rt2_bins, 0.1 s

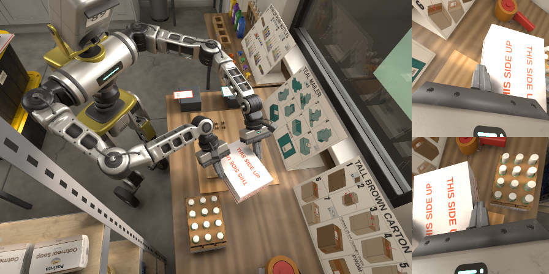R 601 -36 183, 57 -25 -79, -46 -88 -6, 0. L 684 110 185, 49 -38 -79, -55 -83 6, 0. Base. Camera 702 -366 948, -26 48 -84, 85 52 4

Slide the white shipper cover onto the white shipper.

0 128 128 128 128 128 128 255 128 128 128 128 128 128 255 128 128 127
